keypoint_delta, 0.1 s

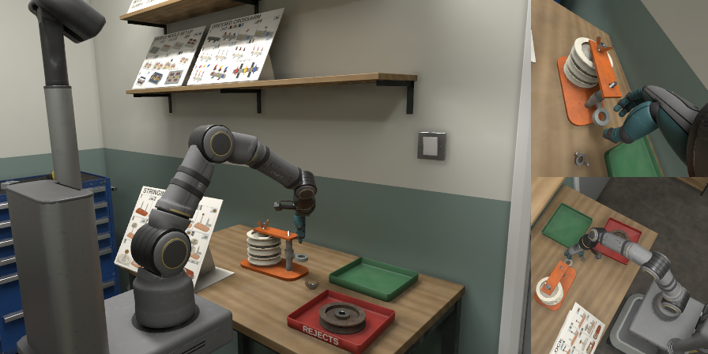R 98 422 1239, 0 100 1, 9 -1 100, 33, tips 12 16 105, 18 62 105, 3 62 106. Base. Camera 574, 0 18 98, 100 2 0

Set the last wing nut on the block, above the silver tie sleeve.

R520557474495501494507501501t500500500i500500500m500500500 B500500500
